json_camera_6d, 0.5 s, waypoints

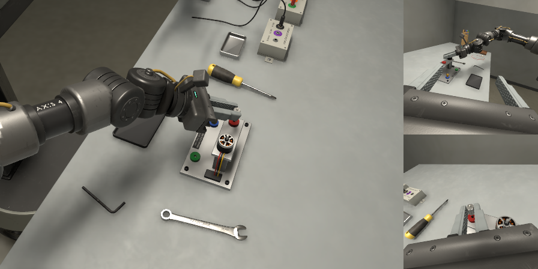R 66 -50 774, 84 13 52, 23 79 -56, 15. L -38 -381 882, -9 84 -54, -99 -10 0, 110. Camera 1554, 10 -59 -80
{"right": {"position": [0.066, -0.050, 0.774], "rotation": [0.487, -0.597, -0.638, 0.232, 0.792, -0.564], "gripper": 0.015}, "left": {"position": [-0.038, -0.381, 0.882], "rotation": [0.051, -0.538, -0.842, -0.995, -0.100, 0.003], "gripper": 0.110}}

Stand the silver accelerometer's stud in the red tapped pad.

{"right": {"position": [0.065, -0.048, 0.780], "rotation": [0.488, -0.595, -0.639, 0.232, 0.794, -0.562], "gripper": 0.008}, "left": {"position": [-0.038, -0.381, 0.882], "rotation": [0.051, -0.538, -0.841, -0.995, -0.100, 0.003], "gripper": 0.110}}
